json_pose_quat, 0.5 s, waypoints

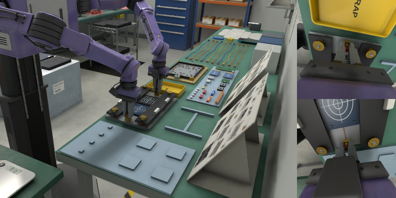R 473 49 46, 0 0 -100, 100 5 0, 13. L 459 346 46, 0 0 -100, 100 5 0, 13. Base. Camera 1000 -789 597, -41 80 -44, 88 48 4
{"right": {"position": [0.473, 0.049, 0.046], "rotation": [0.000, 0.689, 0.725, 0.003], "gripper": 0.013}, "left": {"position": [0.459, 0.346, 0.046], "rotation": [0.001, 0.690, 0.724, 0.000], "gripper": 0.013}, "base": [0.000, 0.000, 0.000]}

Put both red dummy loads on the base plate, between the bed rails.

{"right": {"position": [0.473, 0.049, 0.034], "gripper": 0.000}, "left": {"position": [0.459, 0.346, 0.035], "gripper": 0.000}}
